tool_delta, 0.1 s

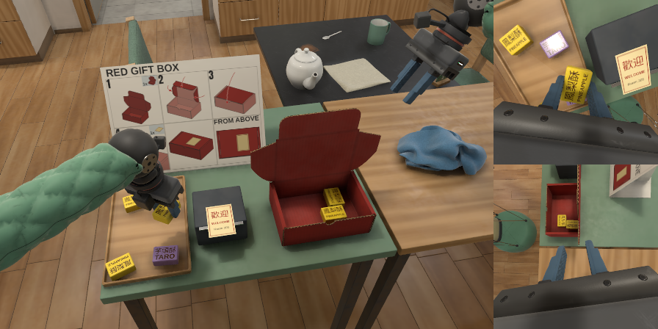R 328 465 681, -50 86 -14, -37 -6 93, 34. L -193 650 519, 8 98 19, 92 0 -40, 39. Base. Camera 1566, -1 71 71, 100 2 0

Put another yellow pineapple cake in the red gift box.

R500500500 L528550497502500490490 B500500500
